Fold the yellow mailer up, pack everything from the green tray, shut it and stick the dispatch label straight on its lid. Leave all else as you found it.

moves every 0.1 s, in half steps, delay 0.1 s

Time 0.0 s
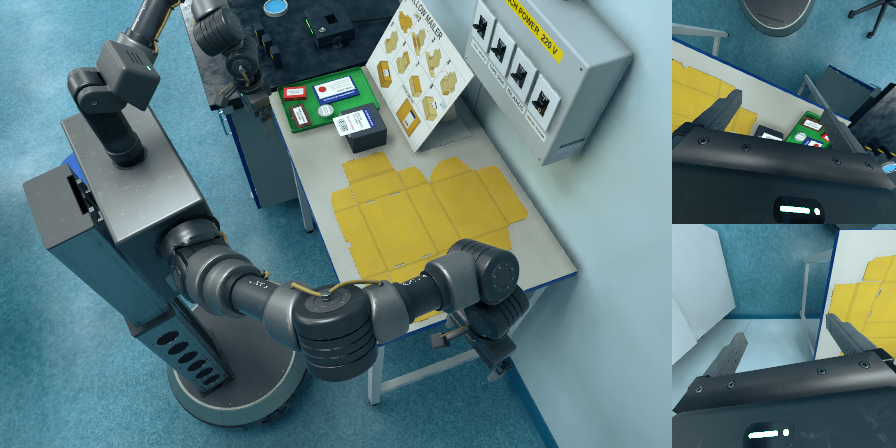C559 R550739325500600500447500585110e490660308 L436747479500600500446500584110e405660530

hold
R500494500 L500494500
R500480500e500482500 L500480500e500482500
R500462500e500464500 L500462500e500464500
R499450501e499452501 L497450500e497450500
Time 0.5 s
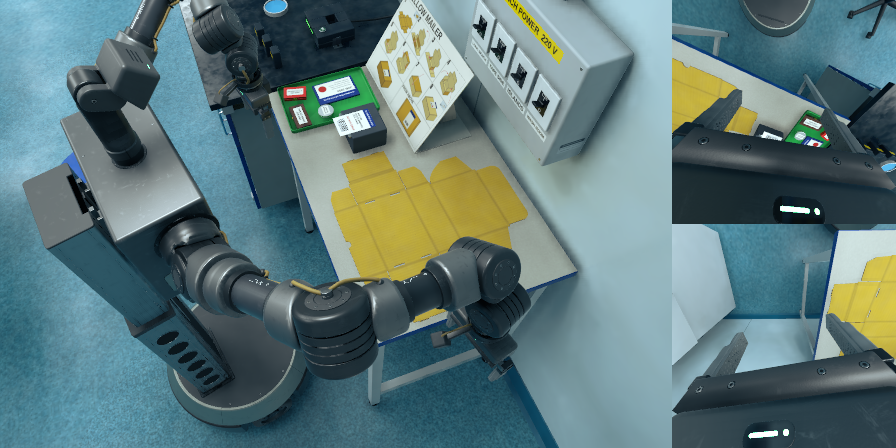C559 R550736325500600500447500585110e490659308 L436744479500600500446500584110e405658530

R497448500e499452501 L497450500e496452498
R499452499e499454501 L499454501e497456500
R500460500e501458499 L500460500e503460500
R500476500e503470494 L500474500e507470502
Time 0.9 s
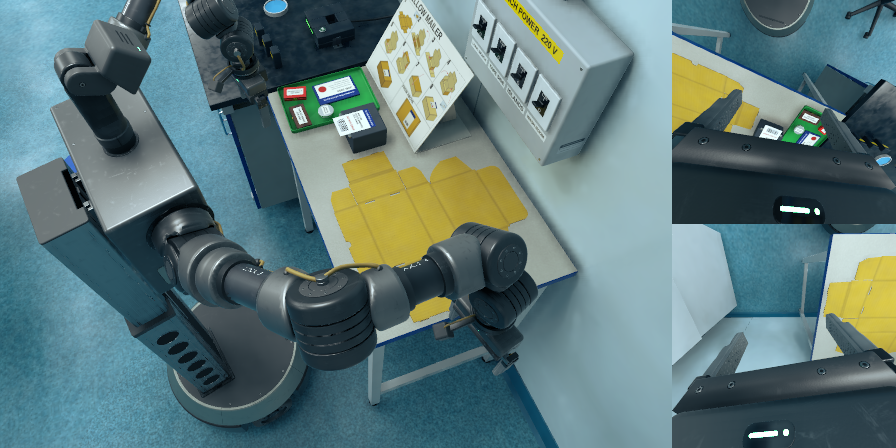C559 R550726325500600500447500585110e490649309 L436734479500600500447500584110e404649530

Re502486496 L500492500
hold
hold
hold
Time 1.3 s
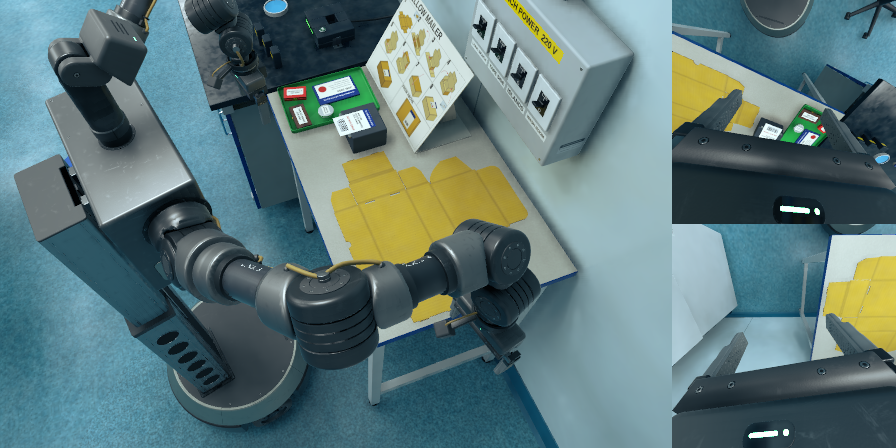C559 R550724325500600500447500585110e490645308 L436732479500600500447500584110e406645530

L500498500
B501500500
B510500500
B524500499
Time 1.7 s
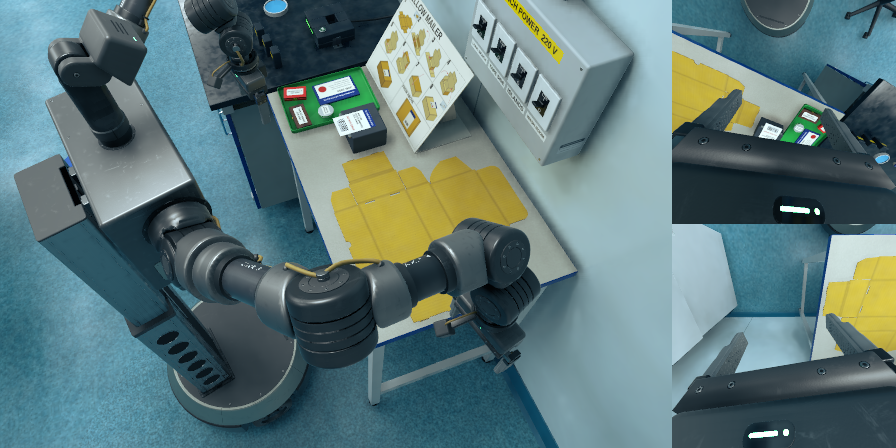C559 R550724325500600500447500585110e491645309 L436732479500600500446500584110e407645531

B537500499
R514506509 B539500499
B531500499
B516500499
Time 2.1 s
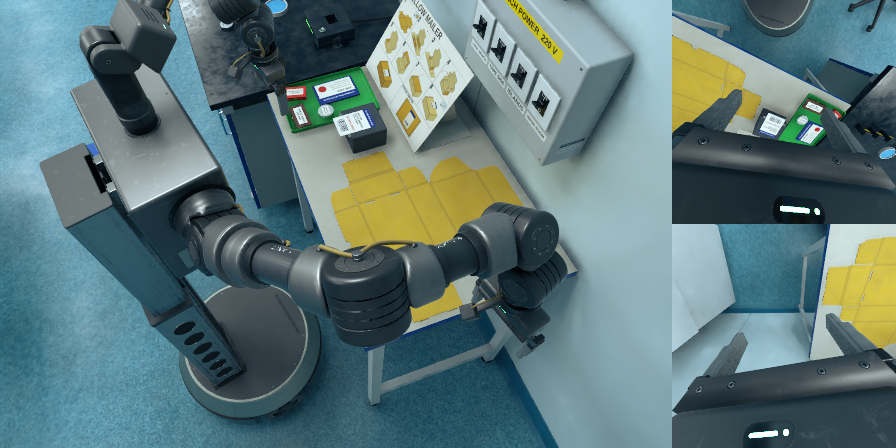C559 R565725334499600500447500585110e503645316 L451733488499600499447500585110e419645539

B503500493
B498500482
R474492483 B499500467
L492496491 B499500455
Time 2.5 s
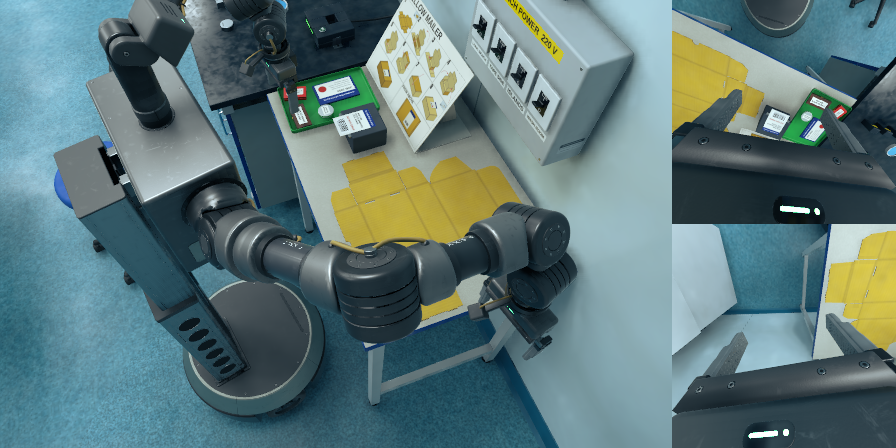C559 R561724328500600500450500586110e501645313 L453732486500600500450500586110e422645538

R510506502 B500500444
R520510506 L521508508 B501500436
B501500428
B500500423
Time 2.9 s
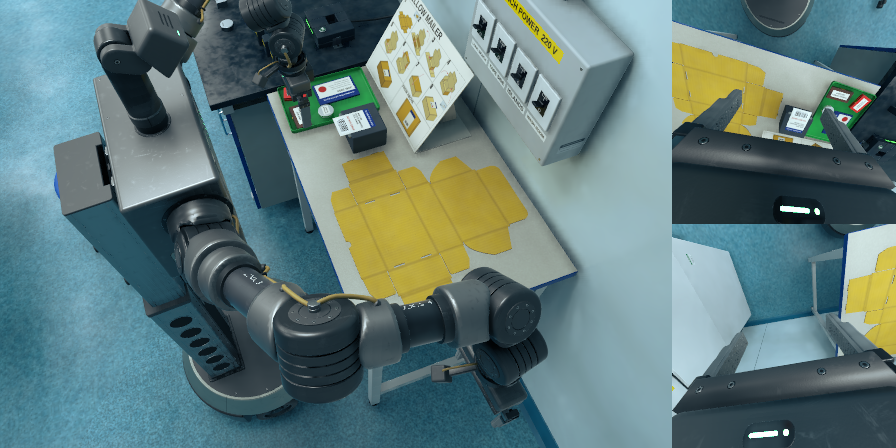C559 R543725296499600500468500595110e479645293 L468733473499600499467500595110e449645529

B499500422
R487496495 B499500422
B500500425
B501500430
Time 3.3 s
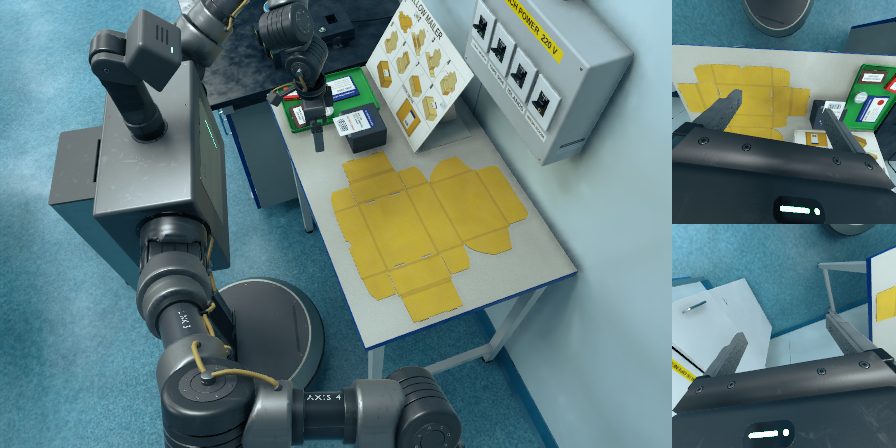C559 R514724267500600500487500599110e457645279 L476732455500600500487500599110e468645517

B501500438
B500500448
B500500459
R496498501 B499500471
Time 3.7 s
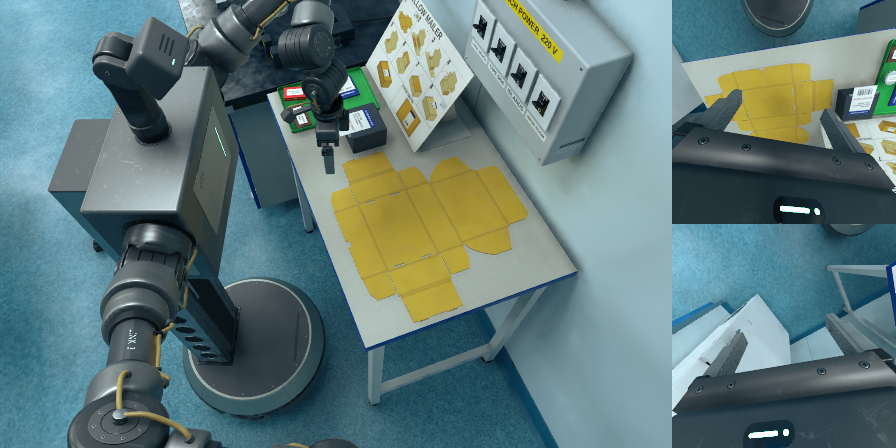C559 R489724248500600500505500600110e432645269 L484732440500600500504500600110e486645501

R501498504 B500500486
R508498506 L503502506
R508498506 L504502507
hold
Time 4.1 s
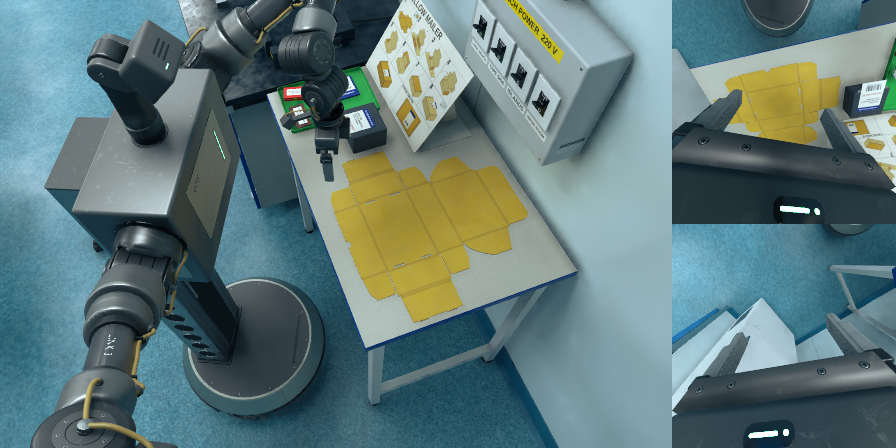C559 R483724245500600500508500600110e424645268 L484732436500600500508500600110e491645496

hold
hold
hold
hold
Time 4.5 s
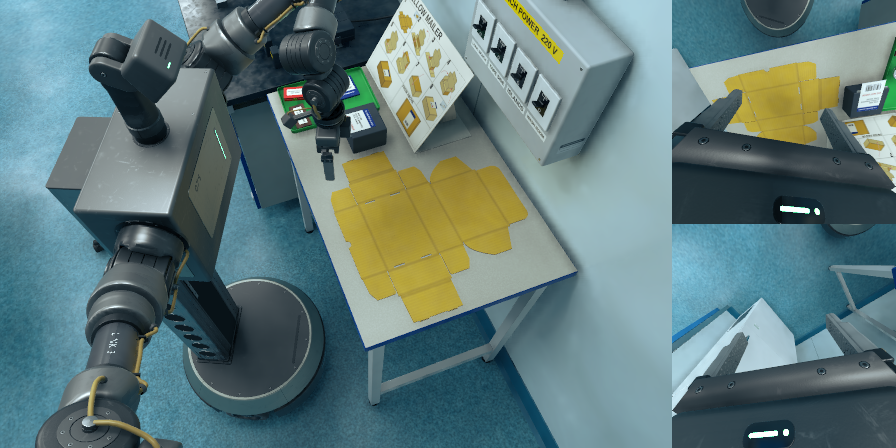C559 R483724245500600500508500600110e425645268 L484732437500600500508500600110e491645496

hold
hold
R497500500
R492504494501502499500
